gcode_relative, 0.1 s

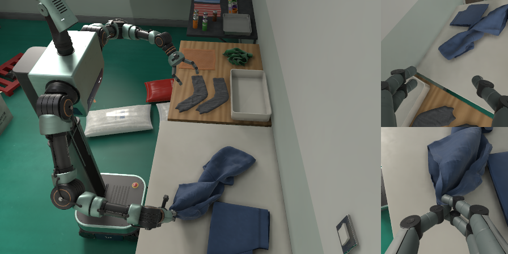R 487 -386 120, 24 47 -85, 95 -27 12, 0, tips 0 2 142, 12 4 147, -12 -3 144. L 519 281 361, 61 -51 -61, -80 -42 -43, 89, tips 0 54 145, 12 -52 147, -12 -53 147. Base. Camera 602 -953 1336, -4 67 -74, 100 7 1

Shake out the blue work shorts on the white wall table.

T1 G91 G1 X-5.3 Y-8.0 Z-9.4 A-0.9 B0.8 C0.0 S0.0
